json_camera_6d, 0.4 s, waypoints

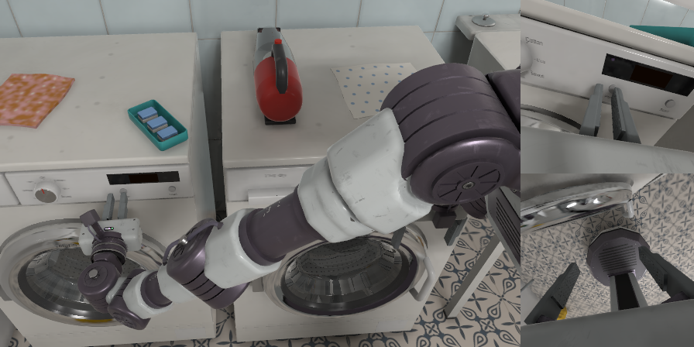R 342 139 923, 0 72 70, 100 -5 5, 104. L -307 46 948, -12 -69 71, 99 -8 9, 16. Camera 1457, 0 -71 -70
{"right": {"position": [0.342, 0.139, 0.923], "rotation": [-0.070, -0.696, 0.714, 0.998, -0.049, 0.051], "gripper": 0.104}, "left": {"position": [-0.307, 0.046, 0.948], "rotation": [0.003, -0.715, -0.699, 0.993, -0.081, 0.086], "gripper": 0.016}}

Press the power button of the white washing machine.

{"right": {"position": [0.342, 0.140, 0.923], "rotation": [-0.070, -0.697, 0.714, 0.998, -0.048, 0.051], "gripper": 0.104}, "left": {"position": [-0.307, 0.040, 0.955], "rotation": [0.000, -0.717, -0.697, 0.993, -0.081, 0.084], "gripper": 0.016}}
